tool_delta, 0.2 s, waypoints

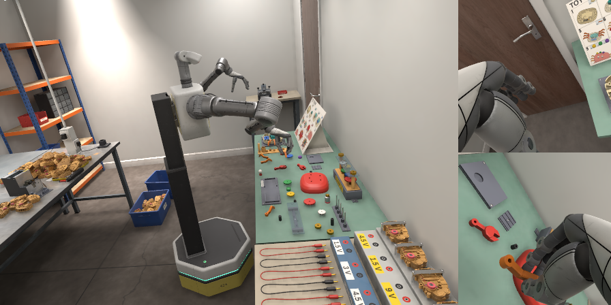R 218 667 1496, 3 93 -38, 100 -1 4, 6, tips 16 37 134, 26 59 135, 7 59 135, -11 46 60. L 22 430 2252, 0 100 0, -96 0 -28, 104, tips 9 10 133, 25 -112 135, 7 -113 135, -11 -113 131. Base. Camera 807, -6 38 92, 99 15 0

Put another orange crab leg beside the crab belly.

R558489476499498497494t501516495i498491497m499492496r500500500 L500500500 B500500500
